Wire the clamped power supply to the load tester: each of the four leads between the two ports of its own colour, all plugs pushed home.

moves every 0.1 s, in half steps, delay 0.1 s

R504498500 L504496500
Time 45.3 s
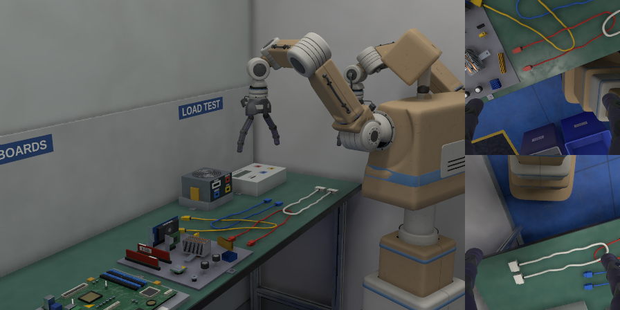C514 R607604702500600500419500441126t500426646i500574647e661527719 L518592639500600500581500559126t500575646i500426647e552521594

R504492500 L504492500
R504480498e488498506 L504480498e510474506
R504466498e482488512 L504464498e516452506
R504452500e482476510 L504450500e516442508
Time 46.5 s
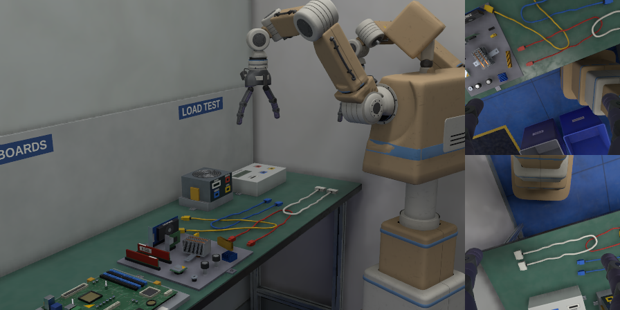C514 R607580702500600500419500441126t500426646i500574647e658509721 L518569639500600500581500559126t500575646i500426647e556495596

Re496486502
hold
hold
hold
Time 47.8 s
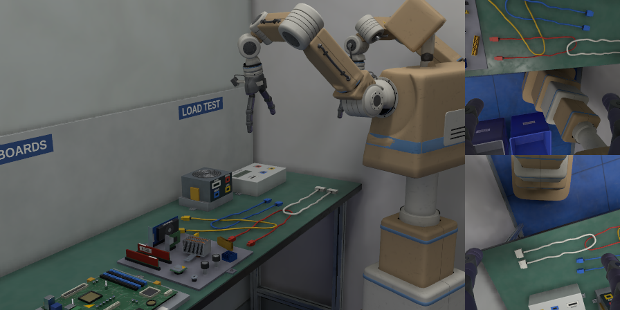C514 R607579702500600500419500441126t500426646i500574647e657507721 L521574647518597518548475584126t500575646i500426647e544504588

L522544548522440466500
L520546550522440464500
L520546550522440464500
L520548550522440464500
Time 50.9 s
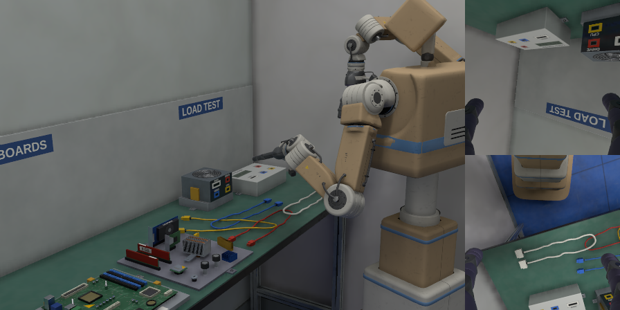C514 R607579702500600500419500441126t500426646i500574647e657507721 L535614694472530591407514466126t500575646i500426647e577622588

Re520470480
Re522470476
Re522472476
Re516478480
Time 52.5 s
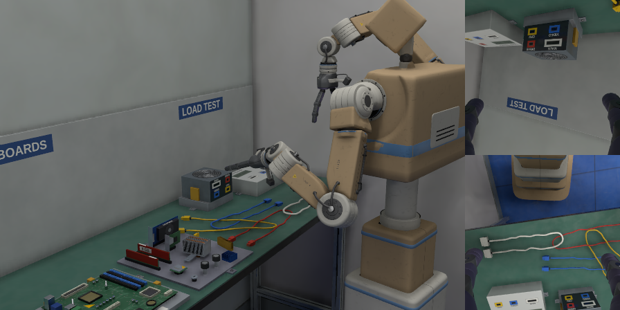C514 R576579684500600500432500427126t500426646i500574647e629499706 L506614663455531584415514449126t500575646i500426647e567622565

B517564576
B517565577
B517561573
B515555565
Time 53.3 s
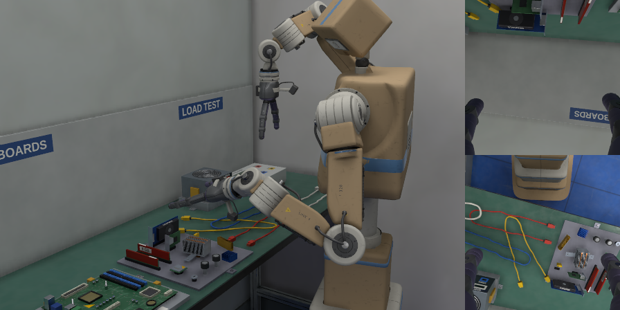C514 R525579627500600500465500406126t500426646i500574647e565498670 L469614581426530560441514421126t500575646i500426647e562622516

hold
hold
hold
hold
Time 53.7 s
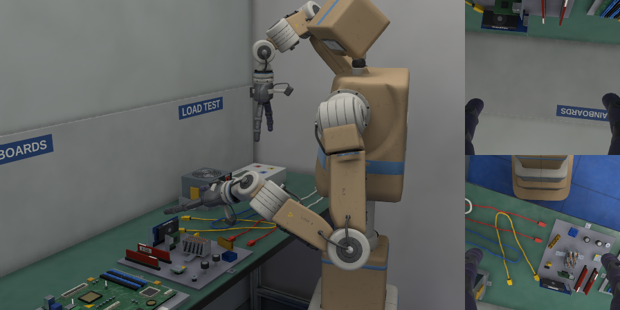C514 R522578623500600500468500405126t500426646i500574647e560498666 L467614575424530558443514419126t500575646i500426647e563622512

hold
R502504508500510502500t500509500i500491500 L502498498
R506514526500522504500t500512500i500488500
R508528548500540506500t500511500i500489500
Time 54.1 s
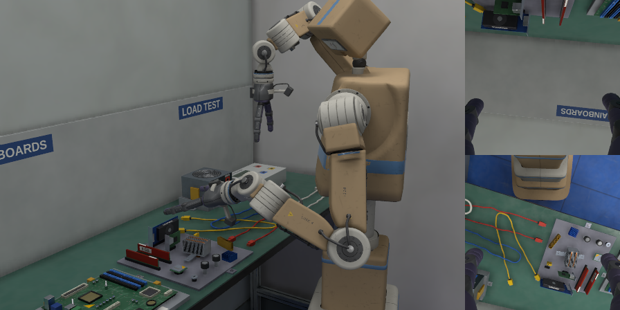C514 R522579623500600500465500406126t500428646i500572647e560499666 L467614574424530558443514419126t500575646i500426647e563622511

R509542564500556508500t500508499i500490499 L502496504
R509554578500568508500t500506500i500489500
R509560586502572508500t500505500i500489500e483528570
R509566594502570508500t500506500i500488500e487530568
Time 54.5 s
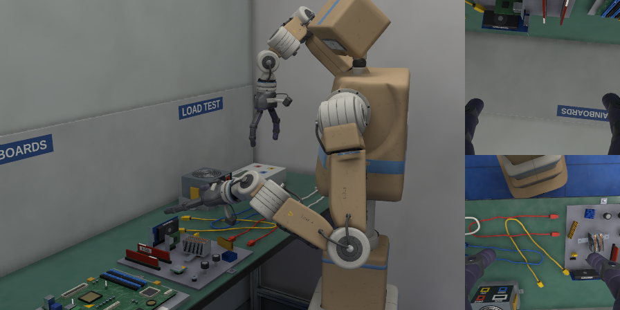C514 R523588635495600501433498425098t500441646i500556647e556503680 L467614575424530558443514419126t500575646i500426647e562622512

R509568596504564508500t500507500i500489500
R507570600506560506500t500508500i500489500
R505572600506558504500t500508500i500488500
R505568596506552504500t500508500i500488500
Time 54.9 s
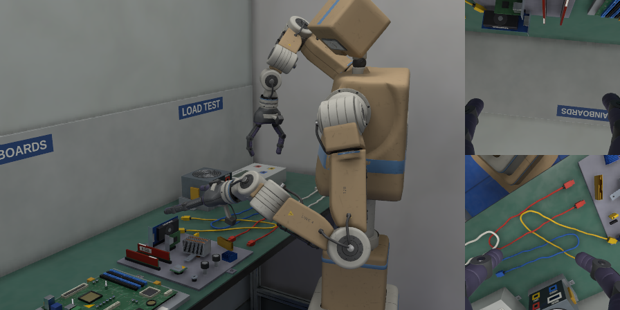C514 R524603655492599507406495465077t500449646i500543647e553510694 L467614575424530558443514419126t500575646i500426647e563622511

R505566594508546504500t500508500i500488500e494542544
R505564590508544502500t500508500i500488500
R503560586508540500500t500511500i500494500e490568550
R501560588510540498500t500512500i500495500e491592560
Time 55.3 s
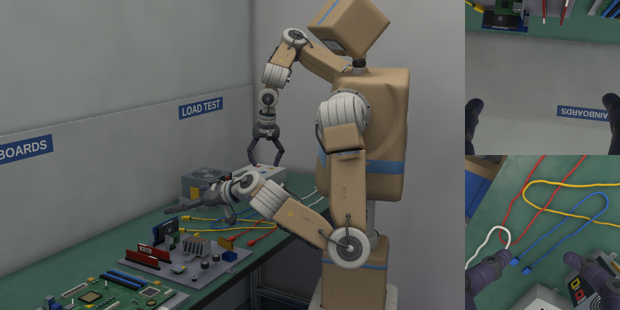C514 R524618676494599514400494500053t500459646i500529647e552520705 L467614575424530558443514419126t500575646i500426647e562622511

R503566594512542496500t500512500e494594550
R503572598514544494500t500503499i500492498e496576532
R503572598516544492500t500511496i500480493e492552510
R501570596518546488500t500505499i500494498e482544490
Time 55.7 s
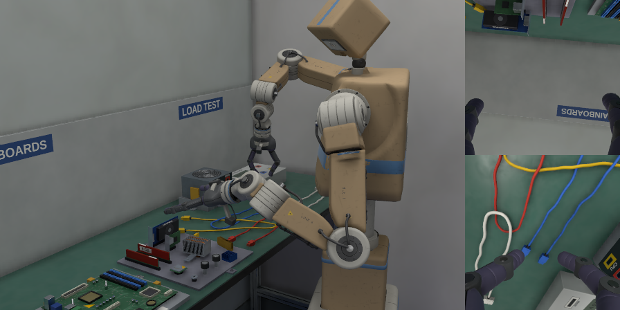C514 R524632695503598522405496530034t500472646i500523647e551538715 L467614575424530558443514419126t500575646i500426647e562622511

R499566590516542486500t500511498i500490497e478550482
R499562582516536488500t500498502i500512504
R501560574514530490500
R502546548508518496500i500511503
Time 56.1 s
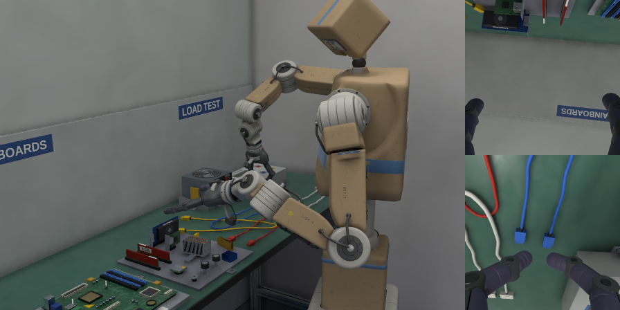C514 R525647715521593530418500558015t500481644i500513644e547549713 L467614575424530558443514419126t500575646i500426647e563622511

R504532528504506500500
R504514512502500500500
hold
hold
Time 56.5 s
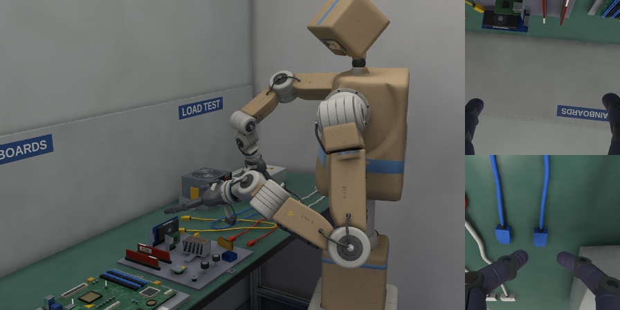C514 R526655723527591531424500565031t500476646i500524647e546556711 L467614575424530558443514419126t500575646i500426647e563622511

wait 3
R502496498
hold
R502496498
hold
hold
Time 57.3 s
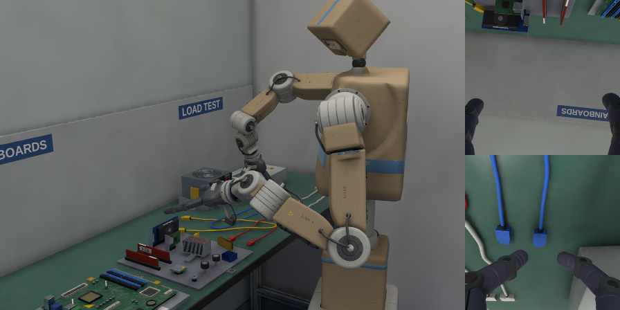C514 R525655722526591531423500564031t500476646i500524647e546556711 L467614575424530558443514419126t500575646i500426647e563622511

R510518504500504500500
R516538508500506500500
R518544510
R514536508500504502500
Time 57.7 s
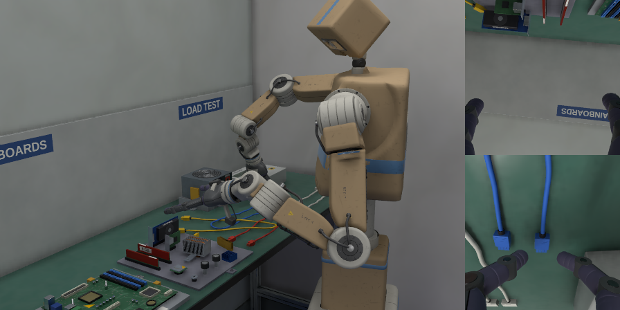C514 R527660723528591531425500566031t500476646i500524647e546559711 L467614575424530558443514419126t500575646i500426647e563622511

R508518504e506522504
hold
R504498500
hold
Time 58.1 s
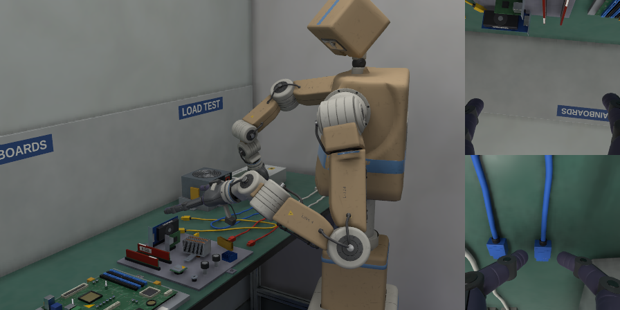C514 R528664724527591530426500567031t500476646i500524647e547563712 L467614575424530558443514419126t500575646i500426647e563622511

R504500500
R504506502
R504514502t500505500i500495500
R504514502
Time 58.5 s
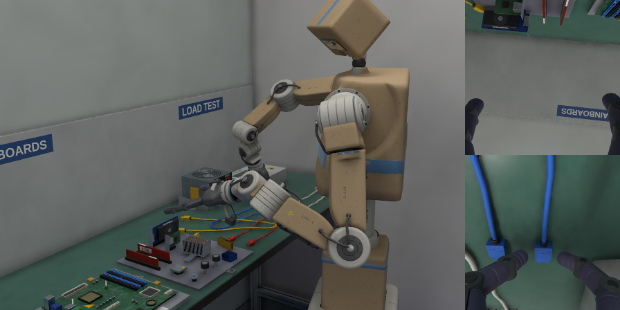C514 R529665725528591530426500567031t500476646i500524647e547564712 L467614575424530558443514419126t500575646i500426647e563622511

R502510500i500495500
Rt500505500i500495500
Ri500495500
Rt500504500i500495500
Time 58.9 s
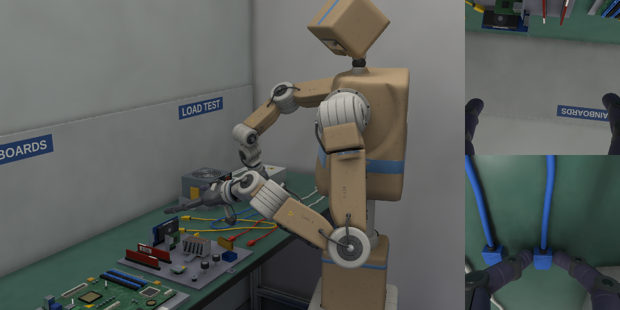C514 R529667725527591530426500567018t500483646i500518647e547566711 L467614575424530558443514419126t500575646i500426647e563622511

Rt500505498i500491497
Rt500517492i500474487
Rt500527485i500461475
R502494500t500529483i500458472
R502480500t500529483
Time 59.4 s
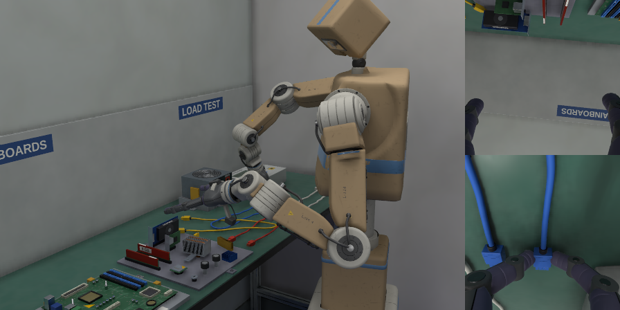C514 R529667725527591530426500567014t500485645i500515646e547566711 L467614575424530558443514419126t500575646i500426647e563622511

R502460498500496500500t500529484
R502440486496484500500
R500428474492470502500t500528484
R496434466488450504500
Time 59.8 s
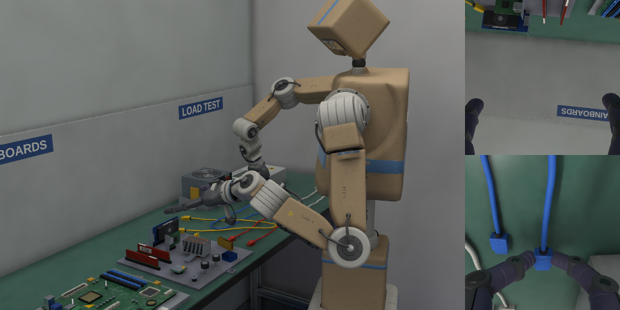C514 R529660724526592531423500564013t500486645i500516646e548560714 L467614575424530558443514419126t500575646i500426647e563622511

R494446468486436504500
R490460470486430502500
R486468474486426502500
R480480476488426504500
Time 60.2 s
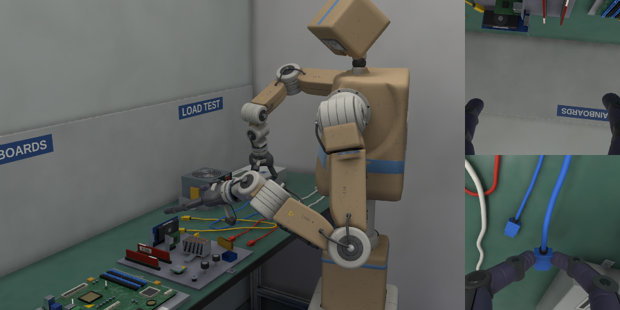C514 R526649717510595530403502526013t500485645i500516646e553549720 L467614575424530558443514419126t500575646i500426647e563622511

R474488478492428504500
R462498478496426506500e510502510
R452508478500426506500e504514506
R444516476506428508500e494518496
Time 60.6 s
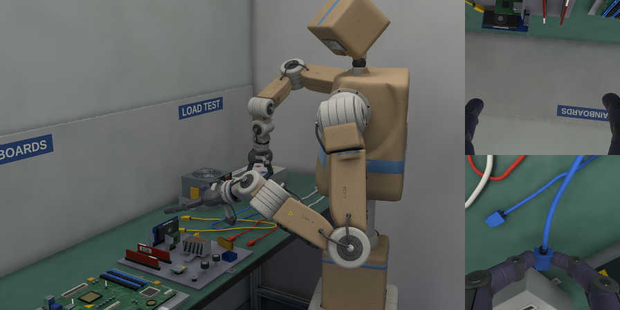C514 R519647712491597524404499471013t500485645i500516646e556546723 L467614575424530558443514419126t500575646i500426647e562622511

R434522473510428510500e486528488
R422530469514432512500e478540480
R418530471514442512500e474536474
R434518483510464510500
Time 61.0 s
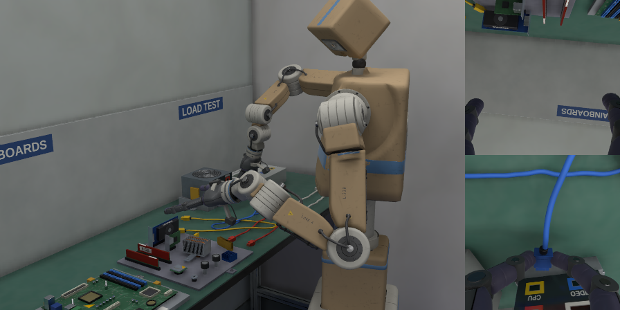C514 R504652706474594522431498427013t500485645i500516646e553552721 L467614575424530558443514419126t500575646i500426647e562622511

R456510494
R478502500500496502500
hold
hold
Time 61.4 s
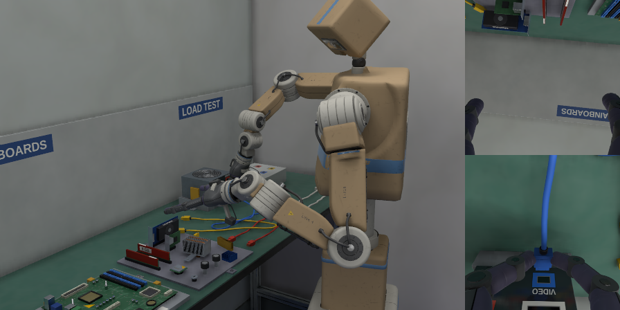C514 R494655704467592521444499417013t500485645i500516646e550556717 L467614575424530558443514419126t500575646i500426647e563621512

hold
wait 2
R504498502
hold
hold
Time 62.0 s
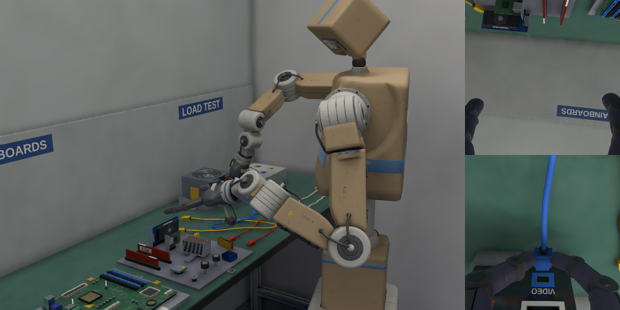C514 R494655704467592521444498417013t500485645i500516646e550556717 L467614575424530558443514419126t500575646i500426647e563621512

hold
R490498506
R478498512500498500500
R476498512
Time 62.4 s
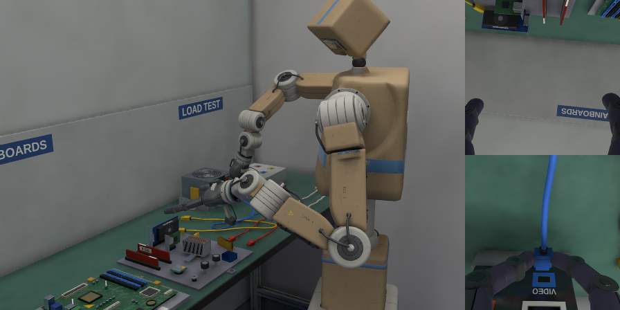C514 R493655705467592521444499417013t500485645i500516646e550556717 L467614575424530558443514419126t500575646i500426647e563621512

R480496512
R486496510
R492496506
R494498504
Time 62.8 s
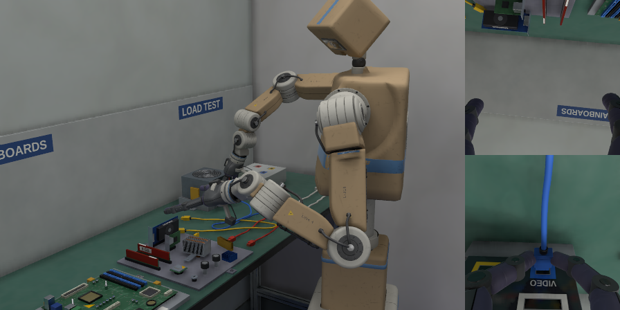C514 R488655708467592520445499417013t500485645i500516646e549557716 L467614575424530558443514419126t500575646i500426647e563621512

R494498506
R494498506
R496498504
hold
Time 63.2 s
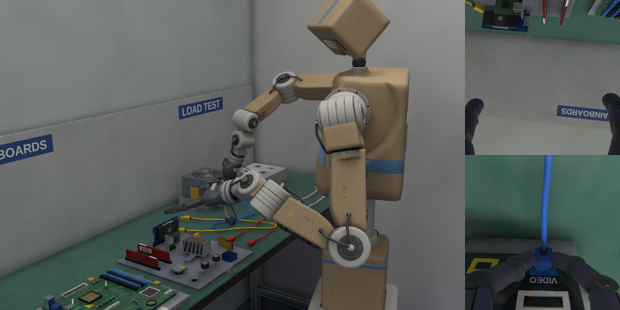C514 R486655709467592520445499416013t500485645i500516646e549557715 L467614575424530558443514419126t500575646i500426647e563621512

hold
hold
R494498506
R488500510
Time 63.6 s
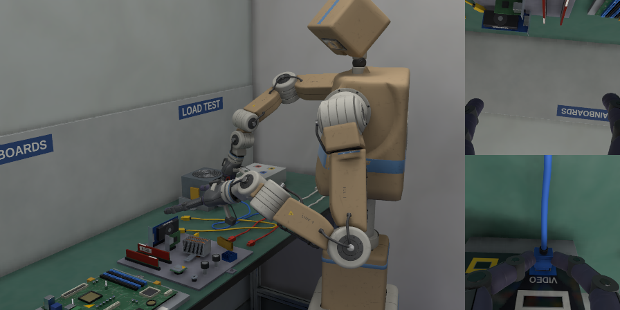C514 R486655709467592520445499416013t500486645i500516646e548557715 L467614575424530558443514419126t500575646i500426647e563621512

R484500512
R482500514
hold
hold
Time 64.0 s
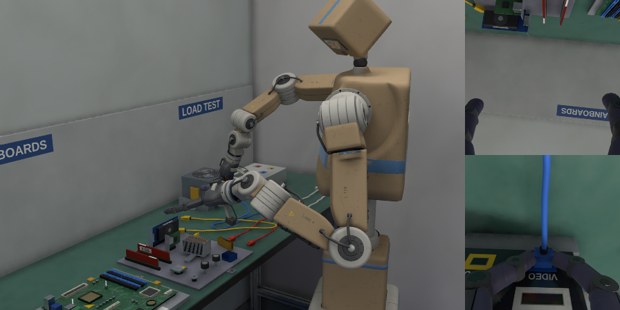C514 R484655710467592520445499416013t500486644i500516646e548558713 L468614574424530558443514419126t500575646i500426647e563621512

R496498506t500522489i500466482
R502498502t500508497i500487496
R502498502t500499500i500501500
Rt500497500i500503500
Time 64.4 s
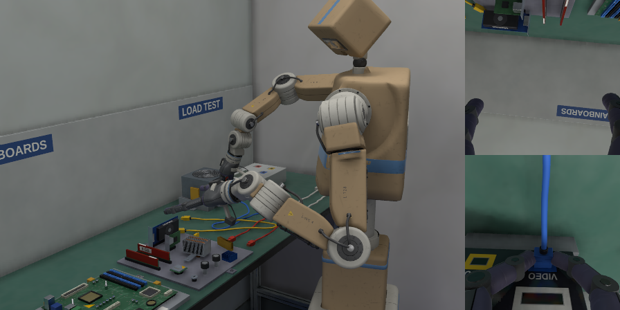C514 R484655710467592520445499416015t500485645i500516646e548558714 L467614575424530558443514419126t500575646i500426647e562622512

Rt500496500i500504500
Rt500492501i500507500
Rt500493501
Ri500504500
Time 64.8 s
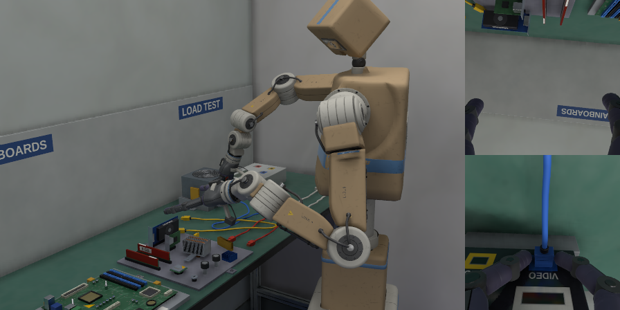C514 R484655710467592520445499416027t500478645i500522646e548558714 L467614575424530558443514419126t500575646i500426647e563621512

hold
hold
R508478496 L504504506498500498500
R514456494 L504514514496500498500
R516434492 L506528524496500496500
